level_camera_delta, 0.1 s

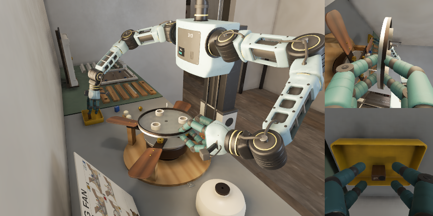R -433 585 1128, -23 97 -10, 44 1 -90, 43, tips 19 -30 131, 19 29 131, -19 30 131, -19 -30 131. L 67 334 505, -71 23 67, -17 -97 15, 0, tips 18 10 129, 19 -5 130, -19 -7 129, -19 9 130. Base. Camera 631, 0 46 89, 100 1 0

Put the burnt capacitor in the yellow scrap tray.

R512469512505471497501t499500500i500500500m500500500r500499500 L501499500500500501500t501474485i499536472m500532477r500460465 B500500500
